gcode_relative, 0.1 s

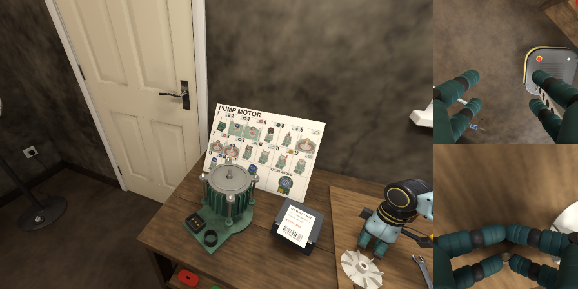R 290 -544 9, 0 0 -100, -48 88 0, 0, tips 18 -7 108, 19 7 108, -19 11 109, -19 -11 109. L 303 399 242, 0 0 -100, 0 -100 0, 56, tips 19 36 131, 19 -36 131, -19 -37 131, -19 36 131. Base. Head -17 34. Camera 136 -27 578, 79 -24 -57, -29 -96 0

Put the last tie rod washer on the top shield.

T1 G91 G1 X3.4 Y3.7 Z4.3 A0.0 B0.0 C-2.1 S0.0
T2 G91 G1 X0.0 Y0.0 Z0.0 A0.0 B0.0 C0.0 S56.2
